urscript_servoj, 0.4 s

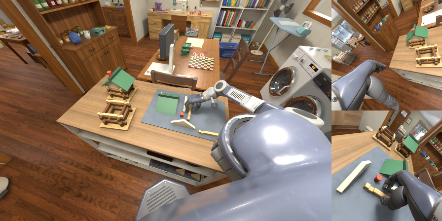R joints 89 74 -102 78 117 -56 -71, 436 -414 63, 5 6 -100, 68 73 7, 22, tips 15 28 124, 24 65 125, 7 65 125, -10 40 66, -21 40 60. L joints 61 94 -41 97 78 -107 30, 465 305 428, 0 0 -100, -100 0 0, 96, tips 15 12 123, 21 -106 124, 4 -106 125, -13 -107 122, -28 -104 102. Torso joints 630. Base. Head -28 51. Camera 100 -37 645, 55 -30 -78, -47 -88 0
servoj([1.5508, 1.2908, -1.7735, 1.3629, 2.0350, -0.9823, -1.2476]) # right
rq_move(195) # right
set_thumb([0.015, 0.028, 0.124]) # right
set_index([0.024, 0.065, 0.125]) # right
set_middle([0.007, 0.065, 0.125]) # right
set_ring([-0.010, 0.040, 0.066]) # right
set_little([-0.021, 0.040, 0.060]) # right
servoj([1.0617, 1.6453, -0.7178, 1.6924, 1.3628, -1.8719, 0.5188]) # left
rq_move(0) # left
set_thumb([0.015, 0.012, 0.123]) # left
set_index([0.021, -0.106, 0.124]) # left
set_middle([0.004, -0.106, 0.125]) # left
set_ring([-0.013, -0.107, 0.122]) # left
set_little([-0.028, -0.104, 0.102]) # left
set_torso([0.630])
set_base([0.000, 0.000, 0.0000])
set_head([-0.4929, 0.8947])

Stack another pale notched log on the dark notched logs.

servoj([1.5504, 1.2859, -1.7729, 1.3627, 2.0270, -0.9808, -1.2459]) # right
rq_move(196) # right
set_thumb([0.014, 0.028, 0.124]) # right
set_index([0.024, 0.064, 0.125]) # right
set_little([-0.021, 0.040, 0.059]) # right
set_base([0.000, 0.000, -0.0001])
set_head([-0.4908, 0.8934])
